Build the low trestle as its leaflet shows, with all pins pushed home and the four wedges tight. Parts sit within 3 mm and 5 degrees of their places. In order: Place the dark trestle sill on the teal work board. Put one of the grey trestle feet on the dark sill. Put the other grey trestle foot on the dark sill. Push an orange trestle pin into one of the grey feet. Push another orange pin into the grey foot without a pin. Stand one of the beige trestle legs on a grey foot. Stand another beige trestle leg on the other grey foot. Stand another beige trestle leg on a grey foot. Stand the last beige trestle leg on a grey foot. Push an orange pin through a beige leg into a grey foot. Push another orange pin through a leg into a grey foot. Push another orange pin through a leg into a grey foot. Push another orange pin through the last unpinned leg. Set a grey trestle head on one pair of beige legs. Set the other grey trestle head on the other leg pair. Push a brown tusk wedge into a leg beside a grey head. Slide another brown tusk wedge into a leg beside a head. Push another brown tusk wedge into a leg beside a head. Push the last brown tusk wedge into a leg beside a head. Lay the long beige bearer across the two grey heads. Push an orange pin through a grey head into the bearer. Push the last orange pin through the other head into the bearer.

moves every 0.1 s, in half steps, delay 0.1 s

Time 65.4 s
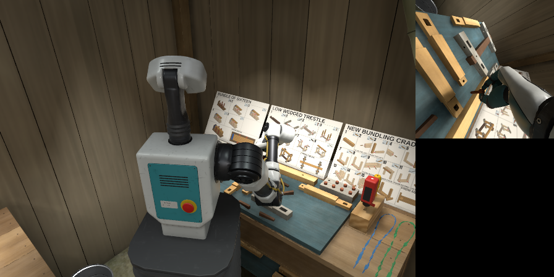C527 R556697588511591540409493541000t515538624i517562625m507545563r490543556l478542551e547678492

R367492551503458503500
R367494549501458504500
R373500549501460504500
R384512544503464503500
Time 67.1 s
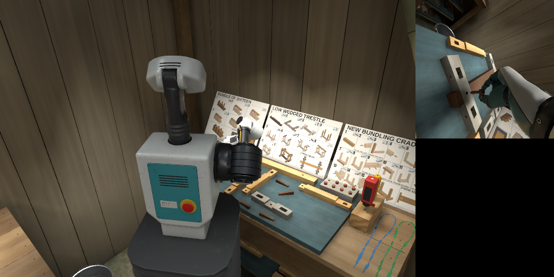C527 R519704602492590542401489502000t515538624i515562625m507545563r490543556l478542551e528666508

R501504496
R502508493501500498500
R500508494
hold
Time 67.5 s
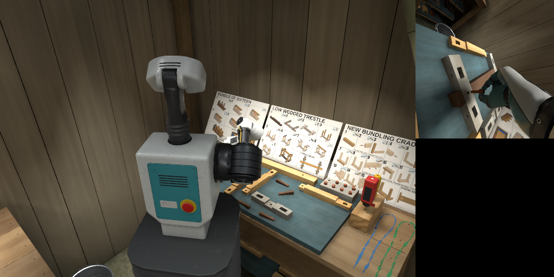C527 R520705601492590543400490502000t516538624i515562625m507545563r490543556l478542551e528667507

hold
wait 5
Rt501516494
hold
hold
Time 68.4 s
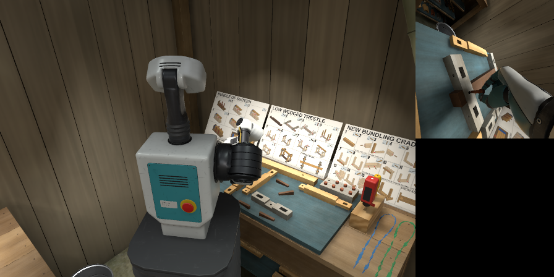C527 R519706601492590543400490502000t516538624i515562625m507545563r490543556l478542551e528667507

R498498499499500498500
R497502497500500494500
R495506497
R495506497501500496500
hold
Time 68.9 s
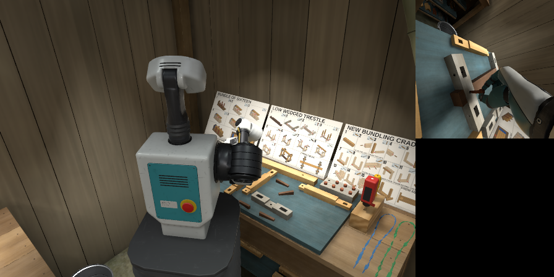C527 R519707601495590543400493502000t516538624i515562625m507545563r490543556l478542551e527668507

R498500499t500516494
R499500498
R499502498
R498502499
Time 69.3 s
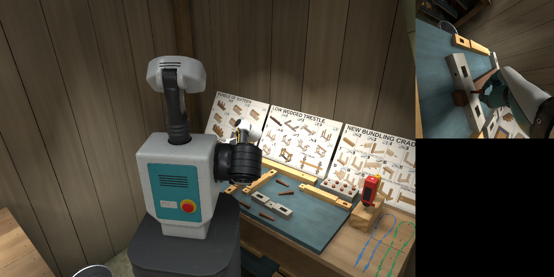C527 R519708601495590543400494502000t515538624i515562625m507545563r490543556l478542551e527668507

R497506497
R497508497
R498510499
R498508499
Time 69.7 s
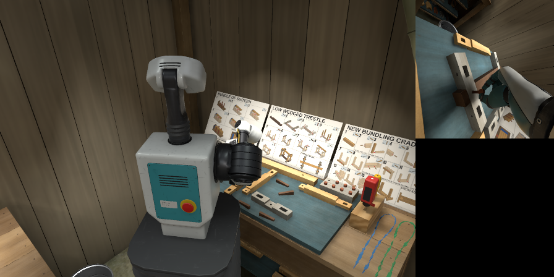C527 R519709601495590543400494502000t515538624i515562625m507545563r490543556l478542551e527668507

R498508499
R498508499
R498508499
R498508499
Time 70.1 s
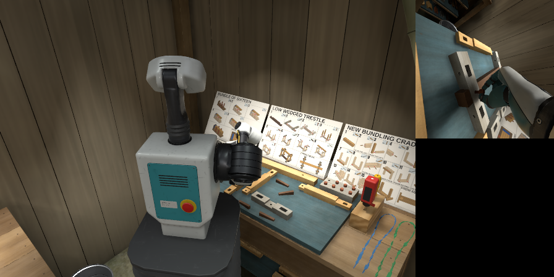C527 R519712601495590543400494502000t515538624i515562625m507545563r490543556l478542551e527668507

R499510498
R499510498
R498508499
R498506499
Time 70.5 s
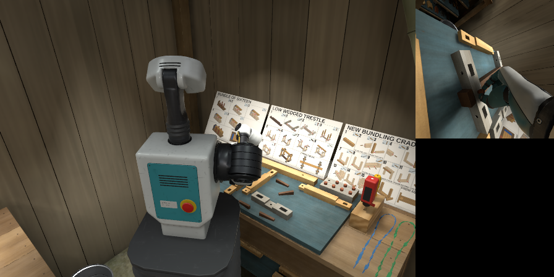C527 R519714601495590543400494502000t515538624i515562625m507545563r490543556l478542551e527668507

hold
R498496499
hold
hold
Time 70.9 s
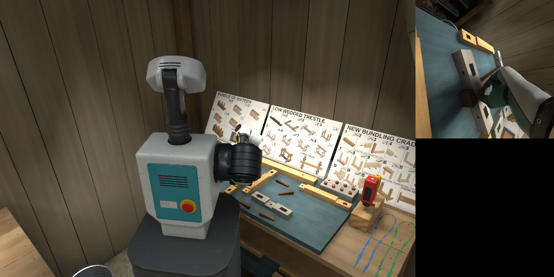C527 R519715601495590543400494502000t514538624i515562625m507545563r490543556l478542551e527668507

hold
hold
hold
Rt501515495i503484495
Rt500507498i501492498
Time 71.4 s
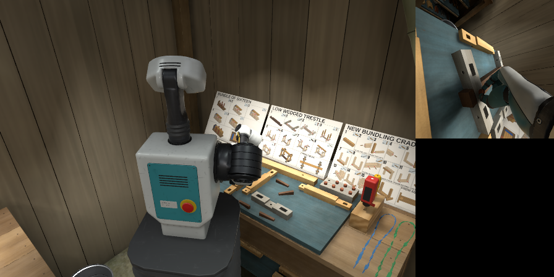C527 R519715601495590543400494502000t514538624i515562625m507545563r490543556l478542551e527668507

Rt500499500i500501500
Rt500498500i500502500
Rt500496500i500504500
Rt501488500i500508500m500500502r500498502l501499502
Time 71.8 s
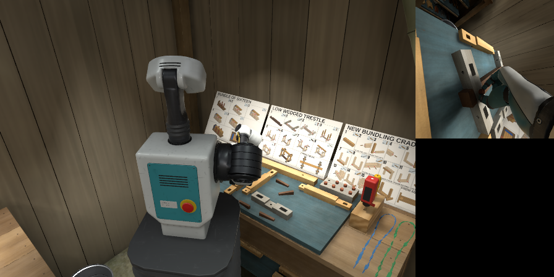C527 R519715601495590543400494502004t514535624i515565625m507545563r490543556l478542551e527668507

Rt501488500m500499506r500497504l500499503
Rt501490500i500501500r500498507l501498506
Rt501496500m500500506
Rm500500506r501499503l500500503
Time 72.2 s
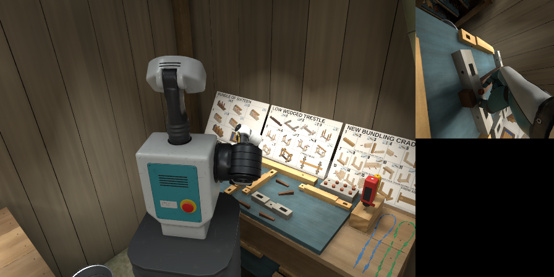C527 R519715601495590543400494502016t514526624i515570625m507544569r490540563l478539556e527668507

Rm500500502r500500502l500500502
Rt501497501m499500502r500500502
Rm499500502r500500502
Rm500500502l501500501
Rr500500501
R499490498
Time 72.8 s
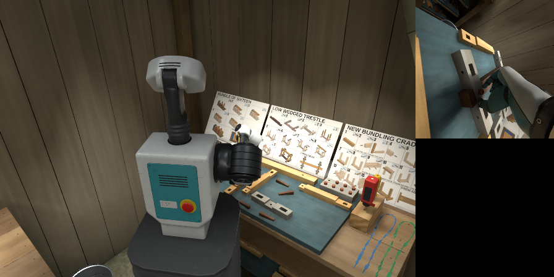C527 R519715601495590543400494502016t514526624i515569625m506543574r490540566l479539559e527668507

R501478498t502496501
R506458494500502500500t501498500
R521444485500506500500t500501500
R563454466499512498500t499502499
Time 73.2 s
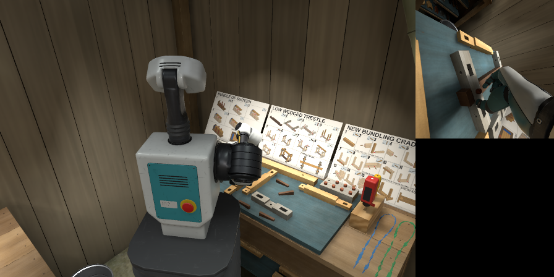C527 R520710601496590543400494503019t516522625i515569625m506543574r490540566l479540559e528669506

R605472447499520498500
R630488433499526498500
R636490431499526498500
R634490432499526498500
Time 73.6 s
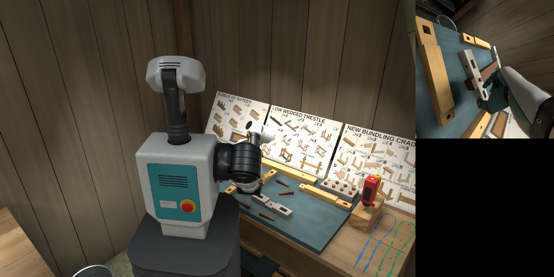C527 R541705591503590543402495517017t515524624i515569625m506543574r490540566l479540559e541678495

R633488434498526499500
R633490434498528499500
R635490434499526498500
R632490432499526498500
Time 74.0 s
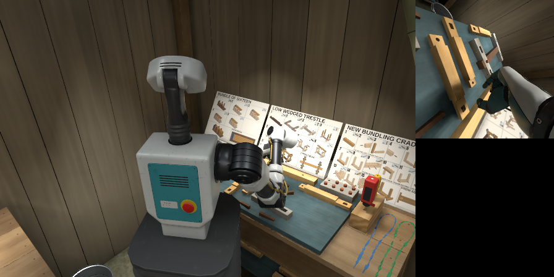C527 R569704578511591540406496535017t515524624i515569625m506543574r490540566l479540559e561680480

R632488432499526496500
R633488434499526496500
R635488434499528496500
R633490434499528498500
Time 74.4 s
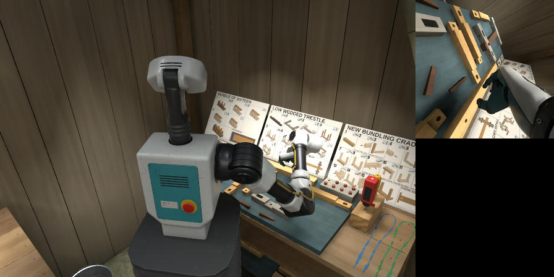C527 R596702565520591537414498551017t515524624i515569625m506543574r490540566l479540559e580673464

R631490435499526498500
R621494438499524498500
R603502448499520498500
R569520464499514498500
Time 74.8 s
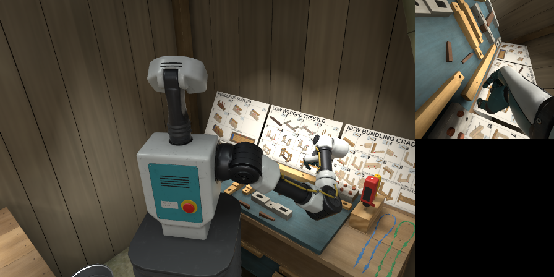C527 R621701553527591532424499565017t515524624i515569625m506543574r490540566l479540559e592662453

R532532482
R508526493
hold
R498498501
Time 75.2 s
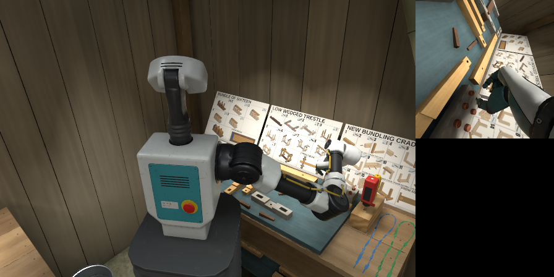C527 R628706549528591531427500568017t515524624i515569625m506543574r490540566l479540559e592662452

hold
hold
hold
hold
R496518499499502498500
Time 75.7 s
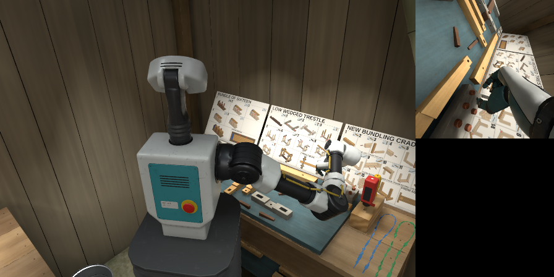C527 R629706549529591531427500568017t515524624i515569625m506543574r490540566l479540559e592662452

R496538499t500504499i500495499m500500499r500500499
R496544499t500502500i500498500m500500501r500501500
R498532499t500504499i500496499m500500499
R498516499500500500500t500500501i500501501m500500501r500500501
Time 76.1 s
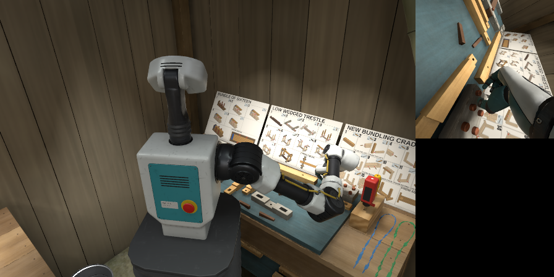C527 R628714549530591530428501569013t515527624i515566625m507543574r490541566l479540559e590666454

Rt500503500i500496500m500500499r500500499
Rt500498501i500502501m500500501r500499500
hold
hold
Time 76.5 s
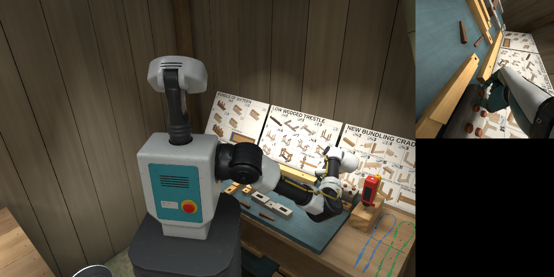C527 R628715549529591530428500569013t515527624i516567626m507543574r490540566l479540559e589666454

Rt500505500i500494500
Ri500494500
Rt500505500i500493500
Rt500504500i500498499
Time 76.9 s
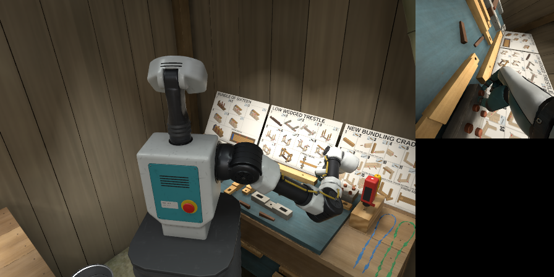C527 R628715549529591530428500569007t515531624i515563626m507543574r490540566l479540559e589666454

R498498499t500504500
Rt500504500
Rt500501500i500499500
Rt501506498i501492498m500500498r500501499
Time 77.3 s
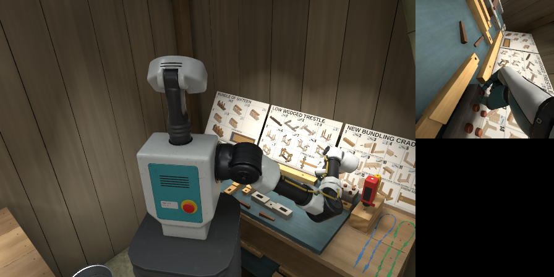C527 R628715549530591530428500569004t515534625i515562625m507543575r490540566l479540559e589666454

Rt501512496i502486496m500500497r500500497l500500497
Rt502516494i503483494m500500497
Rt502510497i502489497m500500497r500500497
Rt501505498i501494498m500500497r500500497l501501498
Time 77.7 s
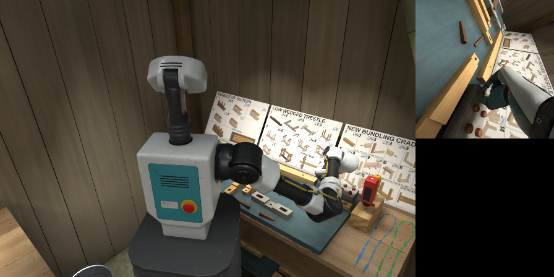C527 R628715549529591531428500569001t515535624i516559625m507544571r490540563l479540556e589666454

Rt501506498i501493498m500500497r500500497l501501498
Ri501494498m500500497r500500497l500501498
Rm500500497r500500497l500500498
R498496499m500500497r500501498l500500498
R498490499m500500497l500501498
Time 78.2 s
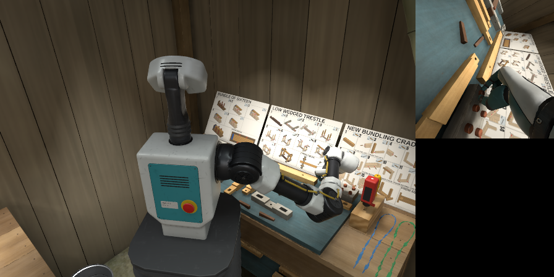C527 R628715549529591531428500569003t515534624i516560625m507544567r490540559l479541553e589666454

R498482501m500501498r499501499
R498472501m500501498r499501499
R498462501r500501499
R498448499r500502499
